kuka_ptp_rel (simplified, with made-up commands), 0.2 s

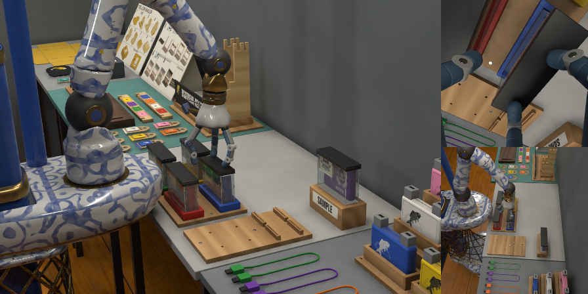R joints -5 12 -9 133 2 41 -5, 356 -18 136, -10 0 -100, 100 0 -10, 73, tips 0 -45 147, 39 22 147, -38 22 146. Torso joints 548. Base. Camera -230 -1540 780, 35 87 -35, 92 -39 -4

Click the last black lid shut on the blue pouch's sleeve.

PTP_REL {A1 0.20, A2 0.12, A3 -0.09, A4 -0.13, A5 0.02, A6 0.02, A7 -0.29}
GRIP(74.1)
SET_middle({middle_x 0.3, middle_y 0.9, middle_z -0.4})
